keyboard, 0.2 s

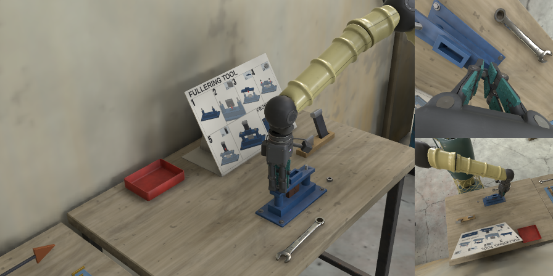R 159 882 1240, 0 100 1, -39 1 -92, 12. Base. Camera 988, -3 50 86, 100 5 0

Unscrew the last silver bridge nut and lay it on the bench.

> q24 x6
